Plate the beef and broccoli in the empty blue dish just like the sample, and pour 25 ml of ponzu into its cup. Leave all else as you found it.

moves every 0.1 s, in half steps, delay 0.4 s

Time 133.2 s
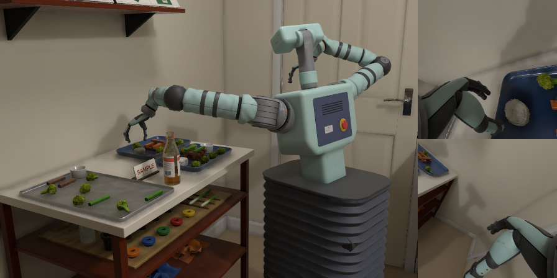C515 R608560745500600500432500574081t513490603i518589604m503590605e693542715 L424607670500600501595500530055t513495604i520427605m506427605e474556609

L480498372
L480496372
L480496372
L482498373
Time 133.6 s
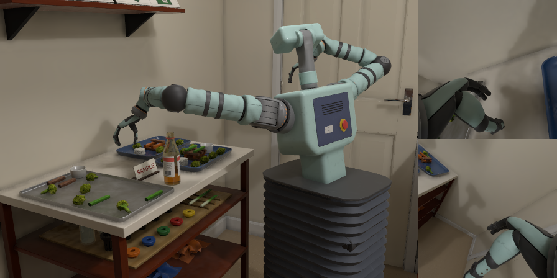C515 R608560744500600500432500574081t513490603i518589604m503590605e693542715 L418605642499600501595500531050t513492604i520430605m506429605e475553585

L482498373
L480496372
L480496372
L482498373500498500500
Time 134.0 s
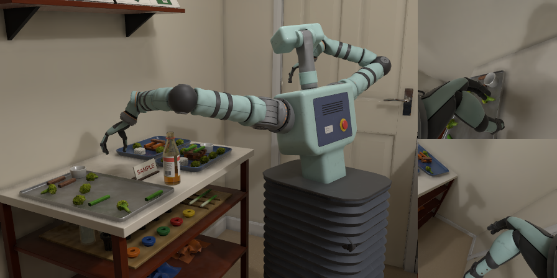C515 R608560744500600500432500574081t513490603i518589604m503590605e693542715 L414605613500600501595500531050t513492604i520429605m506429605e482550564

L481498375
L482496373
L481496375
L482498385
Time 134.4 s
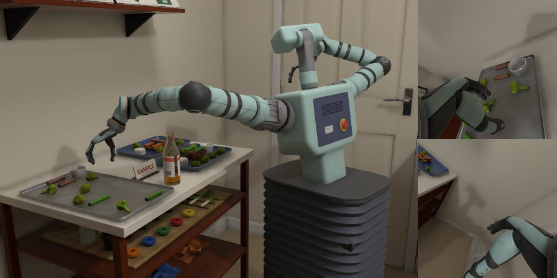C515 R608560744500600500432500574081t513490603i518589604m503590605e693541715 L409605585500600501595500531050t513492604i520429605m506429605e492547552

L485500400
L490506428497500501500
L495510456
L500506479
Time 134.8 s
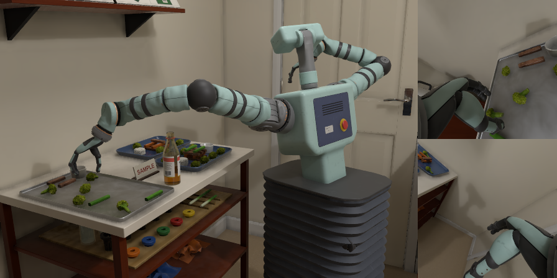C515 R608560744500600500432500574081t513490603i518589604m503590605e693541715 L404605557500600501595499532050t513492604i520429605m506429605e497545547

hold
hold
hold
hold
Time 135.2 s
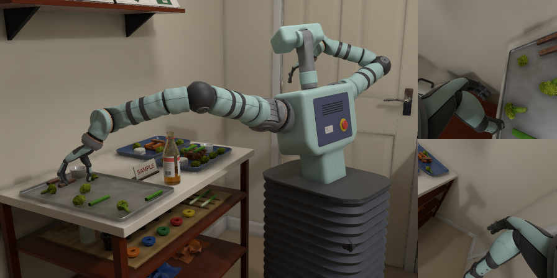C515 R608560744500600500432500574081t513490603i518589604m503590605e693541716 L401607543500600501595500532050t513492604i520429605m506429605e496546547

hold
L503498502
hold
hold
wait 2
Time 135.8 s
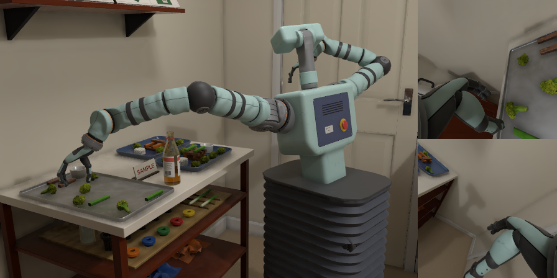C515 R608560744500600500432500574081t513490603i518589604m503590605e693541716 L401607543500600500595500532050t513492604i520429605m506429605e496547548

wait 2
L500514509
L498532515
L497548514
L497556510
L500548504
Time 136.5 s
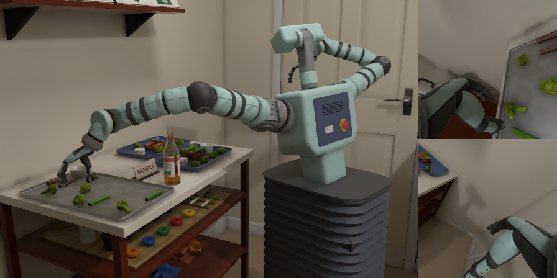C515 R608560744500600500432500574081t513490603i518589604m503590605e693541716 L401608543500600500595500532050t513492604i520429605m506429605e496546547

L503532502
L504512500
L503500499
hold
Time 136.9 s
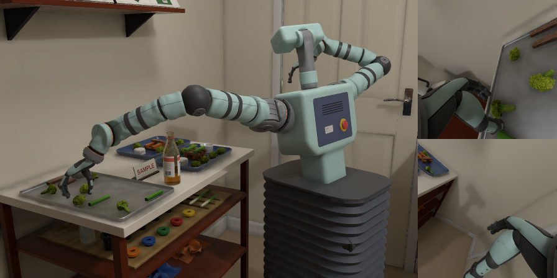C515 R608560744500600500432500574081t513490603i518589604m503590605e693541716 L400620546500600500595500532050t513492604i520429605m506429605e492549550

L502496501t500497500i500504500m500503500
Lt500492500i500509500m500508500
Lt500488500i500512500m500512500
Lt500489500i500512500m500512500
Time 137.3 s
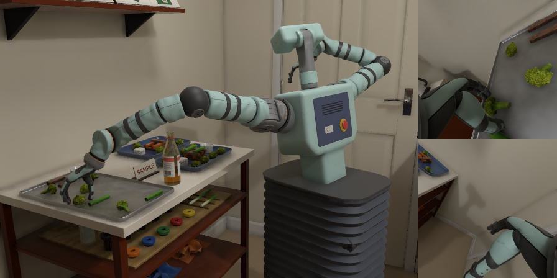C515 R608560744500600500432500574081t513490603i518589604m503590605e693541715 L400623546500600500595500532050t513492604i520429605m506429605e491550551

Lt500490500i500504500m500505500
Lt500500499i499500500m500500499
Lt501497499i499501499m500501499
hold
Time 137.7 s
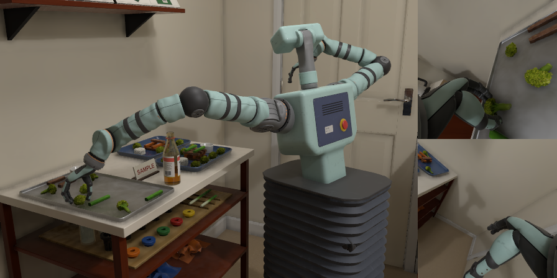C515 R608560744500600500432500574081t513490603i518589604m503590605e693541716 L400623546500600500595500532033t513484605i520438605m505438605e491551551

Lt500496500i500504500m500503500
hold
hold
hold
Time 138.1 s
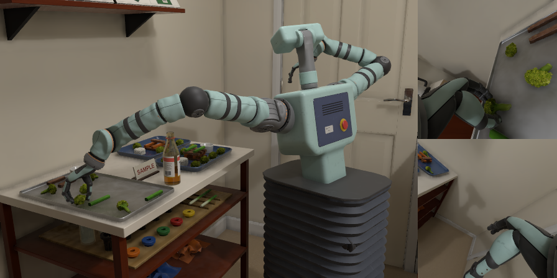C515 R608560744500600500432500574081t513490603i518589604m503590605e693541715 L400623546500600500595500532032t513484604i520439605m506439605e491550551

hold
L503474499
L503448504
L504428525500502500500
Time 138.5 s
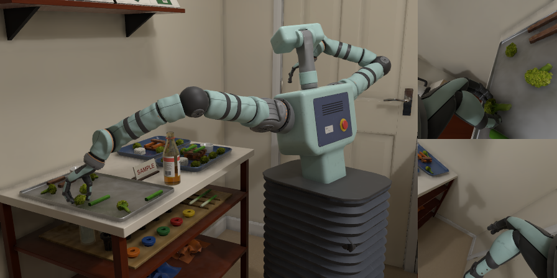C515 R608560744500600500432500574081t513490603i518589604m503590605e693541715 L400623546500600500595500532031t513484605i520440606m506440605e491550551

L506420556
L507436586500504500500
L508460608500508500500
L508478617500510500500
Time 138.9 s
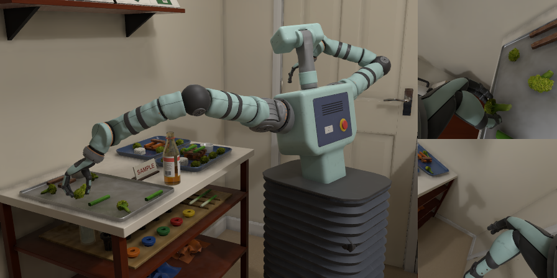C515 R608560744500600500432500574081t513490603i518589604m503590605e693541715 L400616548500600500595500532031t513484605i520440606m506440605e492549550

L508490621501510498500
L508494621503510499500
L509496619502510501500
L511496620500510500500
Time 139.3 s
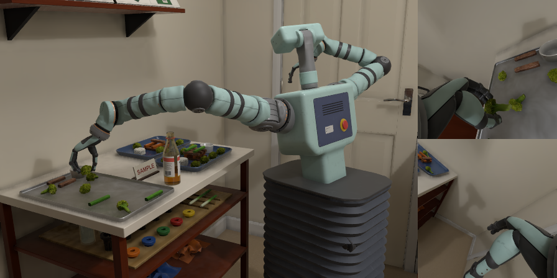C515 R608560744500600500432500574081t513490603i518589604m503590605e693541716 L402604568500600500596500528031t513484605i520440606m506440605e494546550

L511496620500510500500
L509496619502510501500e464512556
L509496619502510501500
L509496619500512500500
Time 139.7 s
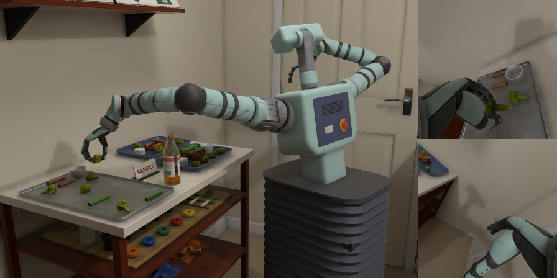C515 R608560744500600500432500574081t513490603i518589604m503590605e693541715 L403604595500600500598500520031t513484605i520440606m506440605e488549556

L509496619500512500500
L509496619502510501500
L509496619502510501500
L510496618500510500500
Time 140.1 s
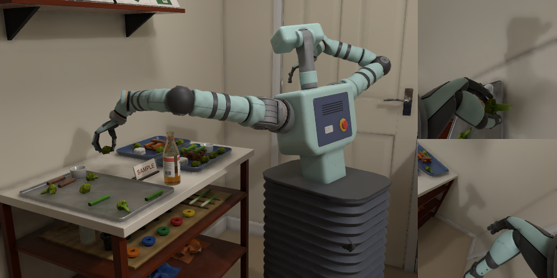C515 R608560744500600500432500574081t513490603i518589604m503590605e693541715 L405604622500600500599500513031t513484605i520440606m506440605e480552568

L510496618500510500500
L509498619502508501500
L510502618502508501500
L510512602501508503500
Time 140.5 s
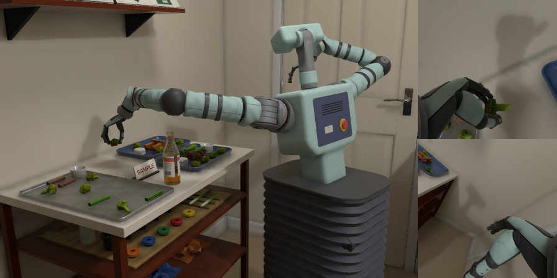C515 R608560744500600500432500574081t513490603i518589604m503590605e693541715 L407604649500600500600500504031t513484605i520440606m506440605e474556586

L507522582
L503532548
L501532519
L501518503
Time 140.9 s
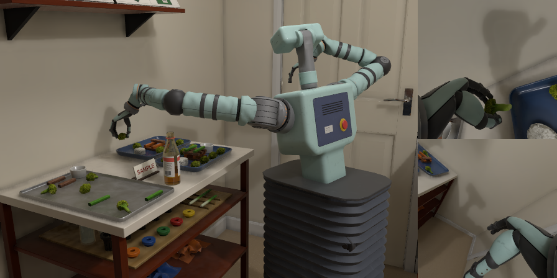C515 R608560744500600500432500574081t513490603i518589604m503590605e693541715 L409605676501600500600499498031t513484605i520440606m506440605e473560609

hold
hold
hold
hold
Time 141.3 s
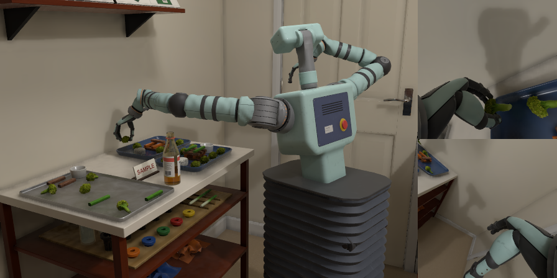C515 R608560745500600500432500574081t513490603i518589604m503590605e693541715 L409611686500600500600500497031t513484605i520440606m506440605e476565623

hold
L501498494
hold
L500496496
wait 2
